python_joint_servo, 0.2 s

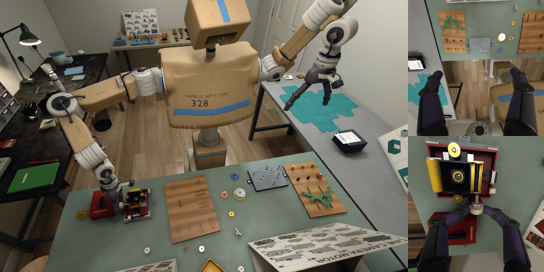R joints 91 73 -117 106 -60 -11 121, 326 -467 78, 12 -2 -99, 99 1 12, 21, tips 0 -18 145, 0 19 146. L joints 165 28 -129 106 -84 60 -123, 298 282 478, 0 0 -100, 0 -100 0, 126, tips 0 75 146, 0 -74 147. Torso joints 588. Base. Camera 773 -179 888, -69 13 -71, 20 98 -1
right.servo_j([1.589, 1.266, -2.037, 1.850, -1.039, -0.198, 2.105])
right.gripper.move(0.021)
right.move_thumb(0.000, -0.018, 0.145)
right.move_index(0.000, 0.019, 0.146)
left.servo_j([2.882, 0.490, -2.258, 1.845, -1.460, 1.054, -2.143])
left.gripper.move(0.126)
left.move_thumb(0.000, 0.075, 0.146)
left.move_index(0.000, -0.074, 0.147)
torso.move(0.588)
base.move(0.000, 0.000, 0.000)

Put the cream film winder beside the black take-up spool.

right.servo_j([1.586, 1.260, -2.037, 1.848, -1.037, -0.199, 2.108])
right.gripper.move(0.006)
right.move_thumb(0.000, 0.009, 0.131)
right.move_index(0.000, -0.022, 0.122)
